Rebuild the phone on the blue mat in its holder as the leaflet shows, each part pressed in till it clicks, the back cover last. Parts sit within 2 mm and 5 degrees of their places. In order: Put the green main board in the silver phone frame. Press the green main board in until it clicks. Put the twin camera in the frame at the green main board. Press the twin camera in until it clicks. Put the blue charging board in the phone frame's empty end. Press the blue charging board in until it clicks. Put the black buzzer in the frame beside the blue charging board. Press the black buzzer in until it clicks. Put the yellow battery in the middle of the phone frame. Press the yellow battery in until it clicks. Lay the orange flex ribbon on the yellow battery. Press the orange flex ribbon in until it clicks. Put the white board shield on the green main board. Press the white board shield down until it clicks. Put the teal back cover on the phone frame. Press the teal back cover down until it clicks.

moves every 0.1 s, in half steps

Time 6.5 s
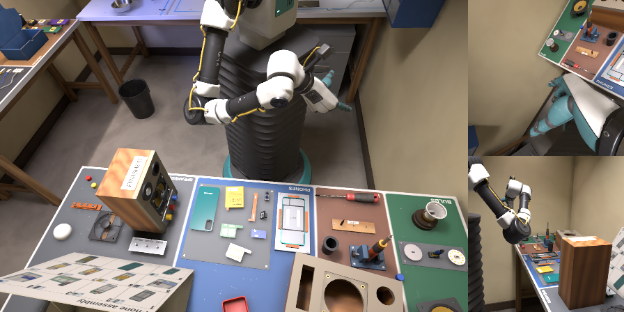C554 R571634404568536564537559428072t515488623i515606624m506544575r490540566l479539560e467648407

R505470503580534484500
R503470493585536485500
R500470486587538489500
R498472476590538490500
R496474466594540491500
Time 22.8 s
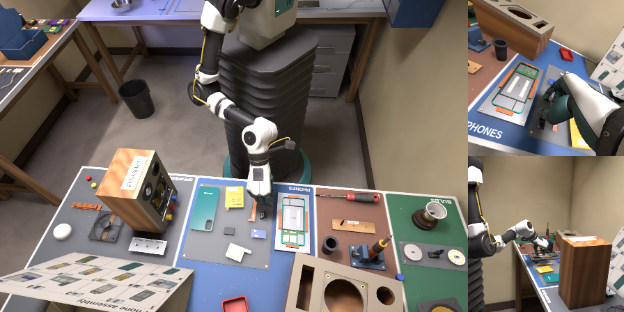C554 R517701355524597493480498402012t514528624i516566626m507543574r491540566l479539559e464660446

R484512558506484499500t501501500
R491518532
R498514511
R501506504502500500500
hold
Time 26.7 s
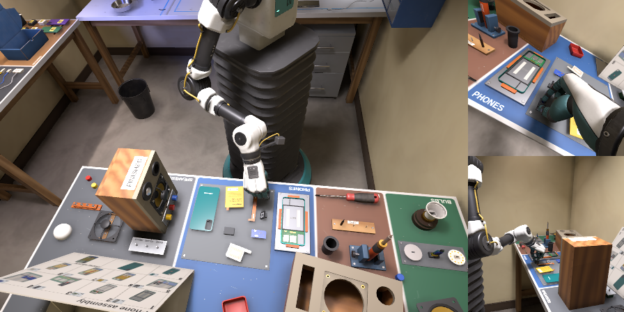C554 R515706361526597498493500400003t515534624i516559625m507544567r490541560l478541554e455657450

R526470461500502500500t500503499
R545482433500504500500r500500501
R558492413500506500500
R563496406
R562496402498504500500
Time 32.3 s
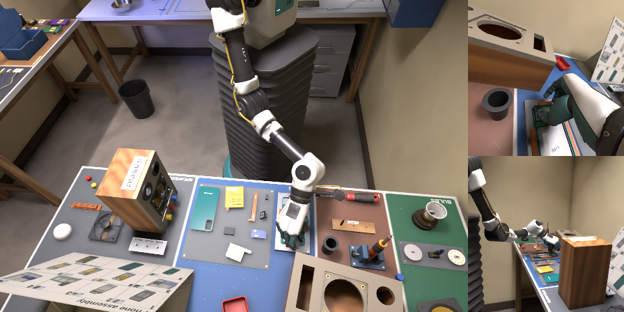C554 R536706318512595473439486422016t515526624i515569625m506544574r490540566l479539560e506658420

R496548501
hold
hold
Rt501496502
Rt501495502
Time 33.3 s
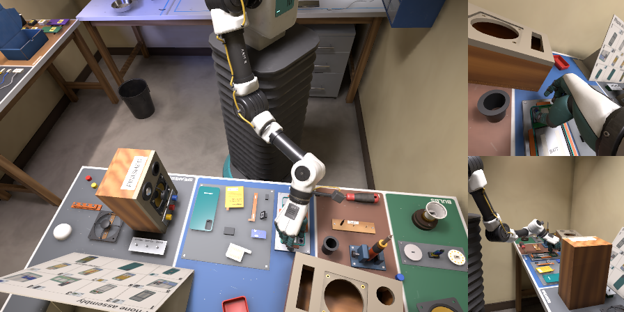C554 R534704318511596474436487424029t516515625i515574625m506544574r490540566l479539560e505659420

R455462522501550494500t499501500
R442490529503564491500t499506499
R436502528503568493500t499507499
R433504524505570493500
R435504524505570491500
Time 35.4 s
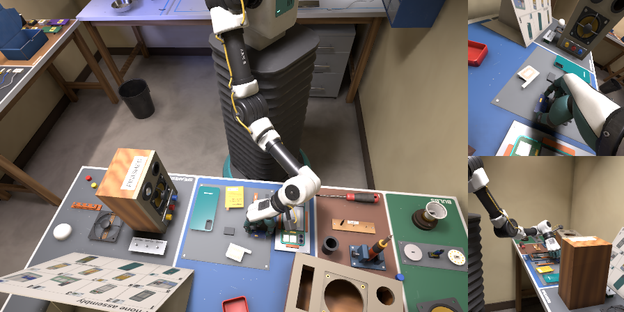C554 R507709328496597475401499515025t515519625i515574625m506544574r490540566l479539560e505654410

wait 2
Rt500505500i500495500
hold
Rt500499500
Rt500498500i500495500
Ri500495500
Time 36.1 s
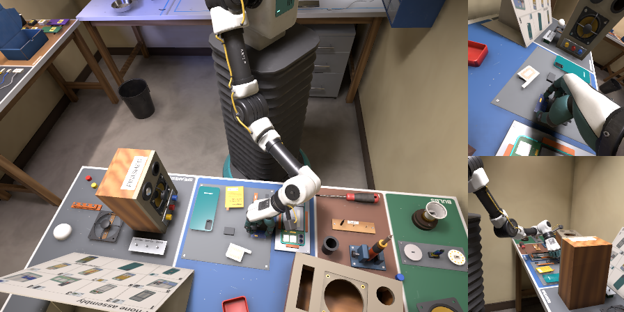C554 R507709328496597475401499515022t515520625i515570625m506544574r490540566l479539560e505654410

Ri500495500
Ri500495500
Ri500494500
Ri500497500
Rt500507499i500496499m500500499r500500499l500500499
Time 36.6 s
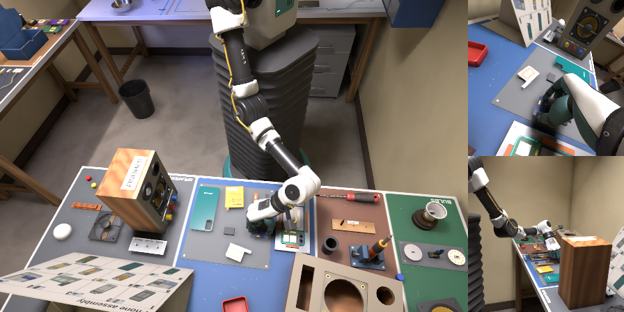C554 R507709328496597475401499515019t515519625i516562626m506544574r490540566l479539560e505654410

Rm500500497r500500497l500500498
Rl500500497
Rm500500497r500500497
Rm500500497r500501498l501501498
Rr500501498
hold
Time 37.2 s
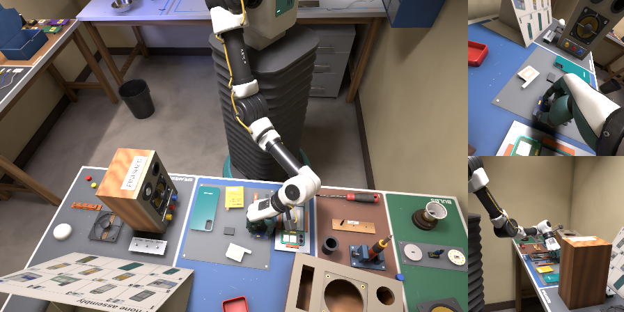C554 R507709327496597475401499515018t515520625i515563626m506544569r490541561l479540556e505654410

R500496502
R500494502
R501484504
R503468506
R519464517
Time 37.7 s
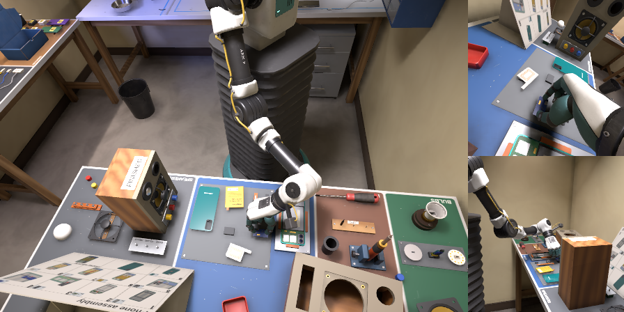C554 R507706328496597475401499515017t515521624i515563626m506544569r490541561l479540556e504654410

R543470537500500498500
R569484557
R583492567499500496500
R588496570
R586496570499500496500
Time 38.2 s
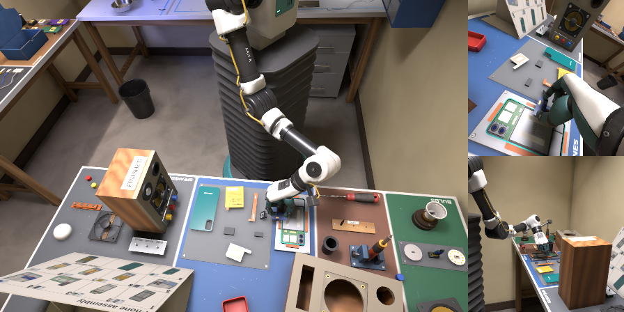C554 R525703342498597475401502515017t515521624i515563626m506544569r490541561l479540556e512657419

R583498569499500496500
R578498561
R562502550500500498500
R540510533
R519512517
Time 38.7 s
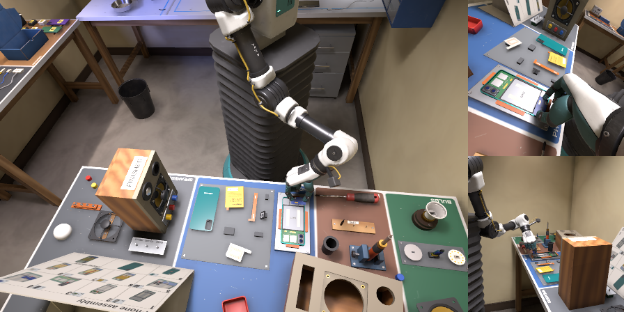C554 R540705354500597474401504515017t515521624i515563626m506544569r490541561l479540556e523657429

R507508507
hold
hold
hold
R494500503
R488502502
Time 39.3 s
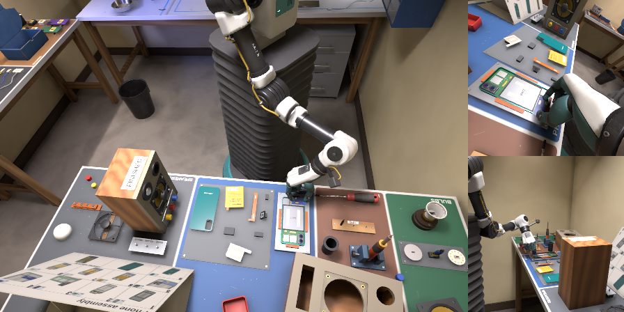C554 R540706354500597474401504515017t515521624i515563626m506544569r490541561l479540556e524657430

R488506502
R494506503
R499504504
R500500502
hold
hold
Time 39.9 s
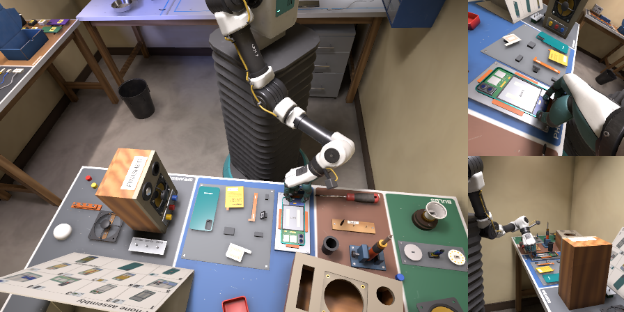C554 R539708354500597475401504515017t515521624i515563626m506544569r490541561l479540556e522657430

hold
Rt500503499i500499499
Rt500499500i500506500m500500502r500500502l500500501
Rt500494500i500513500r500500503l500500502
Rt500493500i500515500m500500502r500501503
Rt500494500i499511500m500500502r500500502l500500502
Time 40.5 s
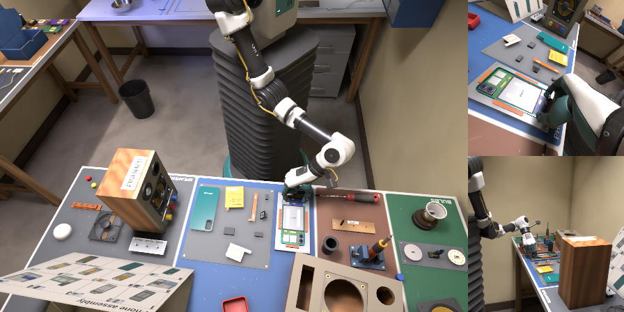C554 R539707354500597474401504515026t515518624i515575626m506544571r490541564l479540557e522657430

Rm500500503r500500502
Rt500495500i500501500l500499501
Rr500499501
R502494502t500495501l500499501
R502486502t500494501
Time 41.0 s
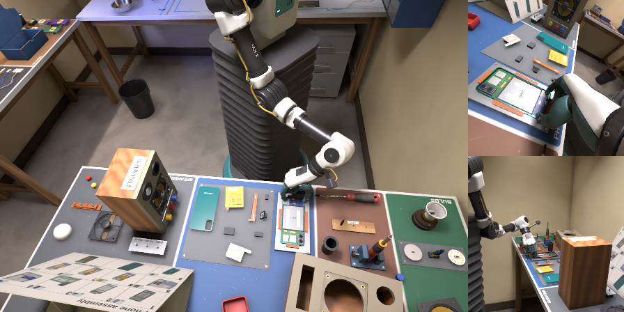C554 R539707354500597474401504515031t515516624i515579625m506544574r490540566l478539559e522657430

R498482502500502502500
R492484503499502508500t500501500
R487490504500502514500
R483494507501502518500
R481496507503504520500t500502500
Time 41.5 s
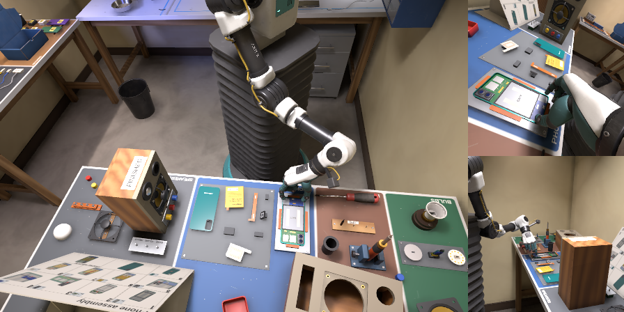C554 R537705355492597475401496516034t515513625i515579625m506544574r490540566l478539560e523657429

R483498505503504520500
R486502502501502516500
R491510504
R497520505501500504500
R499524504
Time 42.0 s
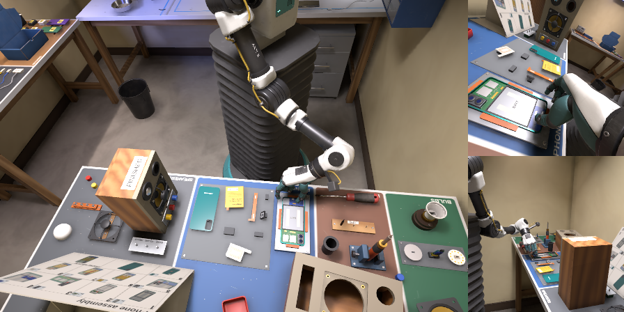C554 R533706355481595476403485518032t515514625i515579625m506544574r490540566l478539560e524656428

R499530504
R496540503t499498500
R494544503
Rt498495501
Rt498492502
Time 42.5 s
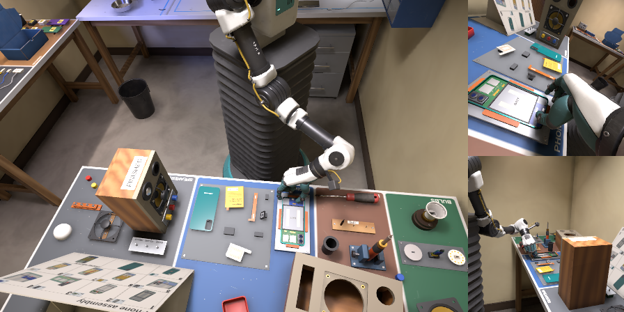C554 R535707355484595474402488518027t517519623i515579625m506544574r490540566l478539560e524656428

Rt497491502
Rt497490502
R489536504t497496502i500496500
R489522504t499506501i501489499m500500499r500500499l501500499
R490504502505500507500t500522496i502475494m500500497r500500497l501501498
R494486501502500502500t502538488i505464487l501500497
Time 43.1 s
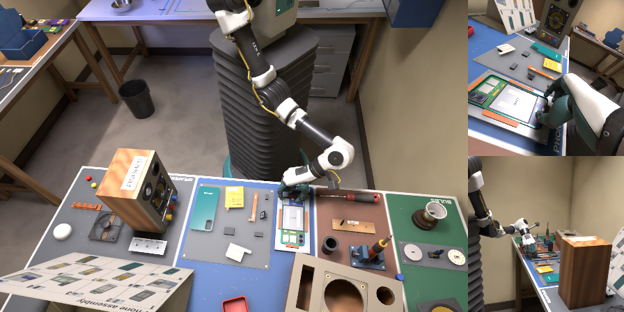C554 R534707355484596476402488517017t517522623i516566624m506544573r490540565l479539559e524656428

R500470500501498494500t497495501i499509502m500500502r500500501l500500501
R514468500497494480500m500500502
R523484502495492472500t498479505i498521505m500500502
R525498504494490467500t500492501
R524502500494492468500
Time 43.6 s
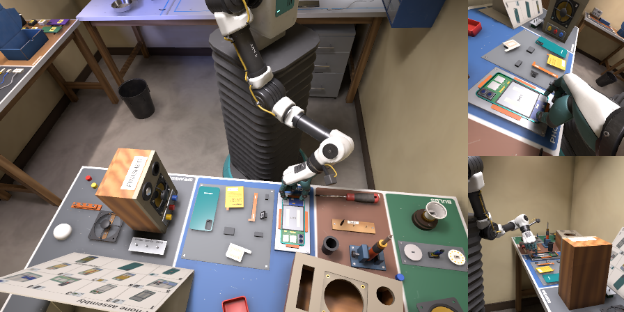C554 R538704355502596473401506512025t515519625i515575626m506544574r490540566l479539559e521659432

R514508500496494478500
R508512499498498490500
R506508501
R508500501
R502488502
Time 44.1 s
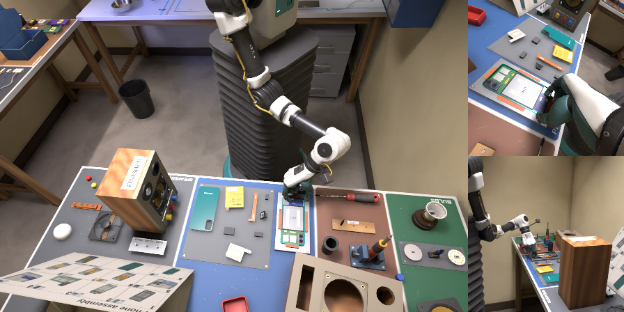C554 R541706354512595472402516510026t515518624i515575625m506544574r490540566l479539559e519659433

R494482503
R492484503
hold
R500496502
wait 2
R507498507
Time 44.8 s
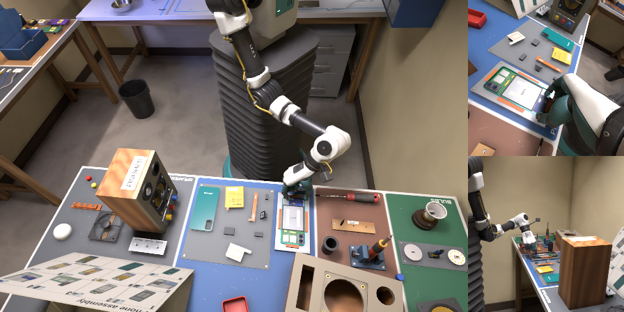C554 R540704354512595472402516510026t515518624i515575625m506544574r490540566l479539559e519660433

R514500512502500500500
R514504512
R509506506
R507506503
R506500501
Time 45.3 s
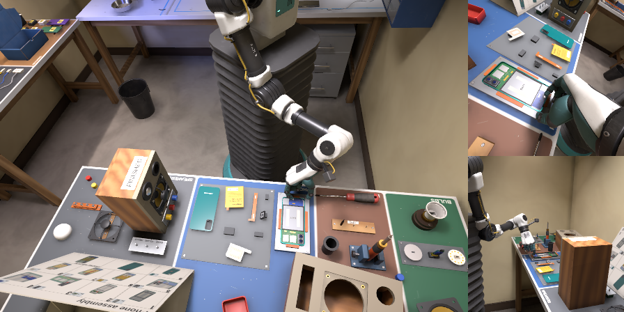C554 R543705356512595473402516510026t515518624i515575625m506544574r490540566l479539559e521659434

R508498501
R508496501
R507496503
R506496501
hold
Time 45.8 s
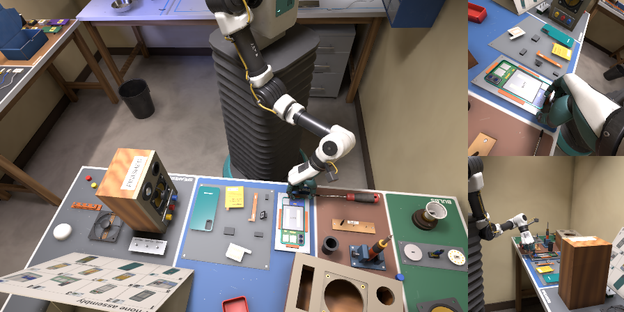C554 R544705356512595473402516510026t515518624i515575625m506544574r490540566l479539559e522659434

hold
R500494502
R500490502
R501486504
R501484504
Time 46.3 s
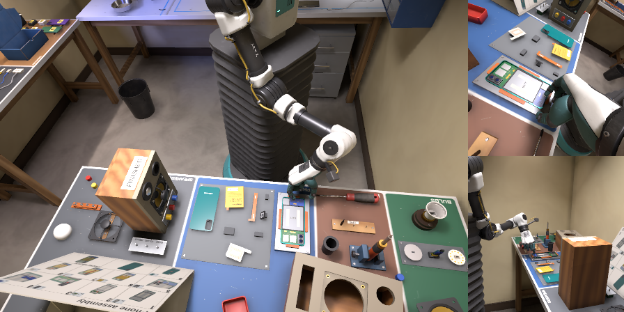C554 R545704355513595473402516510026t515518624i515575625m506544574r490540566l479539559e522658434

hold
R500494502
hold
hold
R490498502500502510500
R480498500502506520500
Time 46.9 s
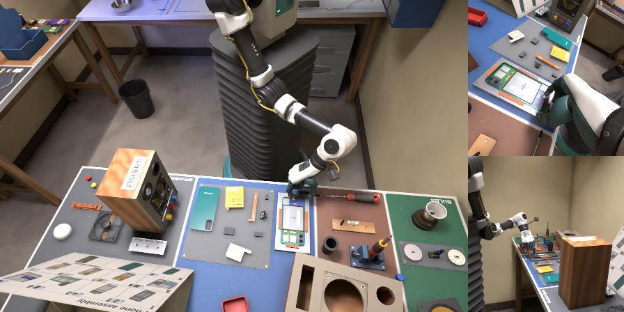C554 R543703356508596473401512511026t515518624i515575625m506544574r490540566l479539559e522658434

R471500499503508528500
R467500500504508532500
R467504500504508532500
R469504499503508530500
R480512502503506520500
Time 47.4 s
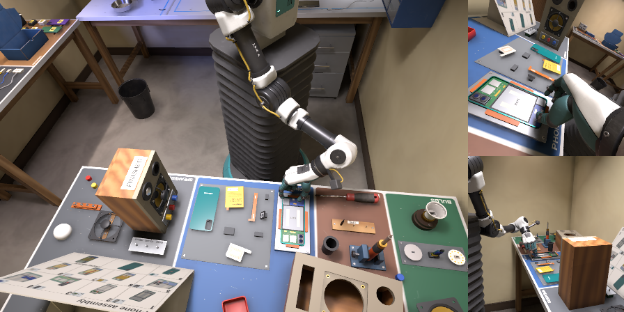C554 R535705355482596476403486517026t515518624i515575625m506544574r490540566l479539559e525656428

R490520502
R498526502
R501526504
R499534504
R496542503502500502500t500497501
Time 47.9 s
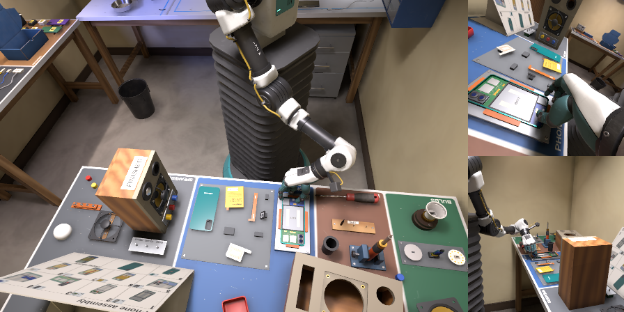C554 R535708355482595475403486518022t516523623i515575625m506544574r490540566l479539559e525655427

R494540503t499495501
R491538504t499493502
Rt498490503
Rt498489503
Rt498488503
R488528502t498504502i500488500
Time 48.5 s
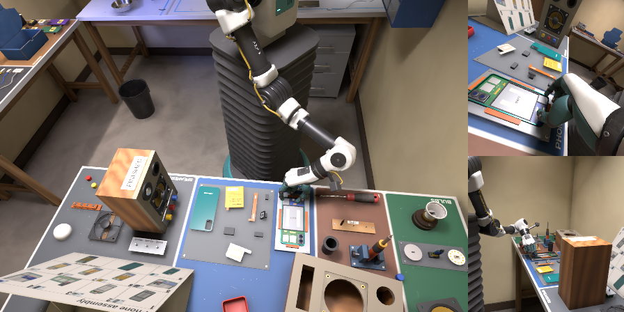C554 R536708355483595475402488518020t516524623i515575625m506544574r490540566l479539559e525655427

R490510502t499500501i501493499
R488488500505494507500t501519495i503477493m500500498r500501498l500500498
R483462495503484506500t501521495i503480494m500500497r500500497
R479448487500468502500t501518495m500500497r500500497l501500497
R473462484502450498500t500510497i501493498m500500497r500500497l501501498
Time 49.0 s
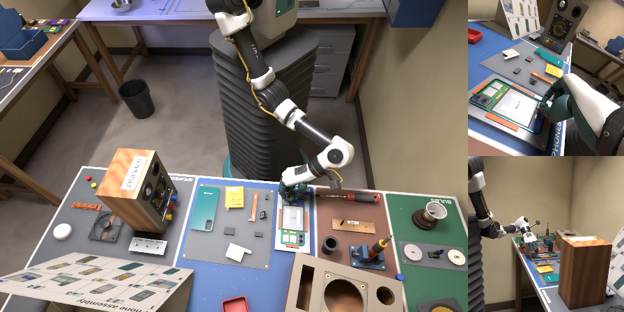C554 R533703353485596476401486508000t517540620i518552621m506544571r490540563l479539557e522658430

R466484482504436497500t498490504i497512504m500500503r500500503l500500502
R461494476504432497500t499491504i498509504m500500503r500500503
R463496474501432496500t499490504i498510504l500500502
R463498476501430496500i499504501m500500501r500500501l500500501
R462498480503430495500m500500501
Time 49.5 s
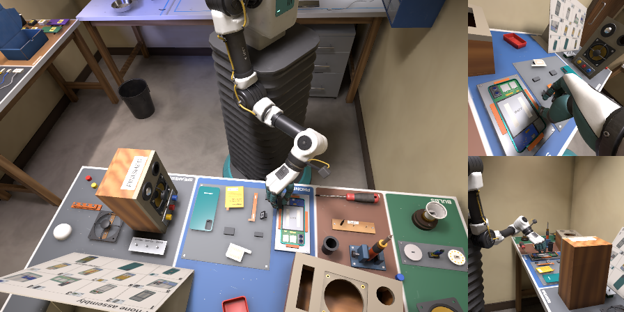C554 R525701347502597475412490453008t515530625i515563625m506544573r490540565l479539559e503664439

R463498484503430495500
R463496488503432495500
R464498490503432495500
R462498491503432495500
R464498492503432493500
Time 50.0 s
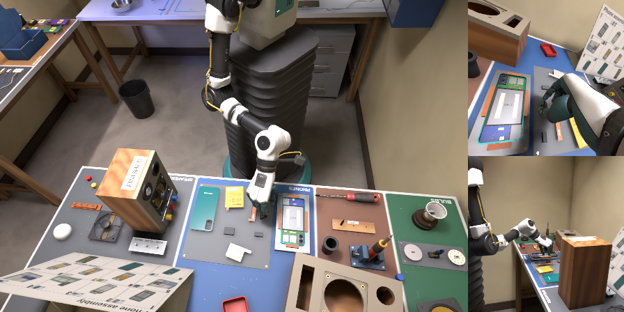C554 R516701344519597484454495412009t515530625i515563625m506544574r490540566l478539559e472662440

R471502495503440495500
R479510498501458496500
R489514498500478498500
hold
hold
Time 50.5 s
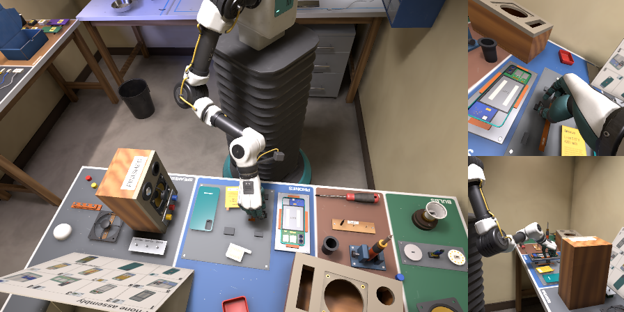C554 R511703343525596492484496401009t515530625i515563625m506544574r490540566l478539559e454654436

hold
hold
hold
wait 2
R504500499
hold
